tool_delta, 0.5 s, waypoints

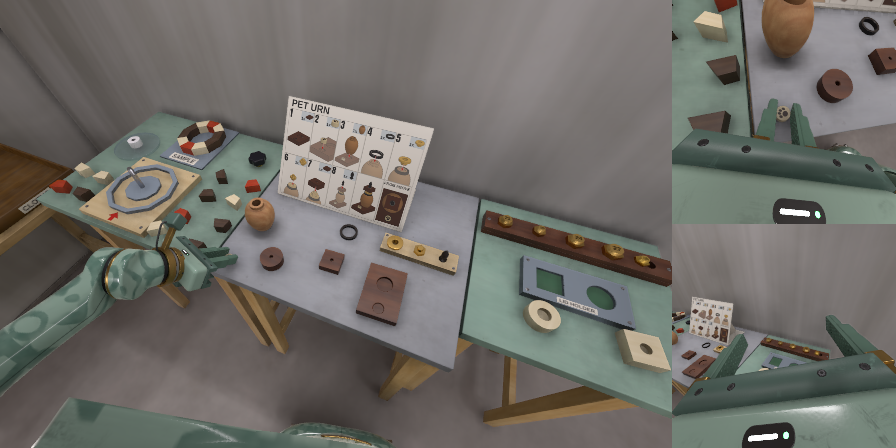R 483 223 22, 1 7 100, 97 -23 1, 110. L -238 549 335, 48 68 56, 76 1 -65, 19. Base. Head 8 52. Camera 570, 0 79 61, 100 0 0

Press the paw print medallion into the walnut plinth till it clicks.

R500500500500500500500 L536549492484501514481 B500500500 E498500
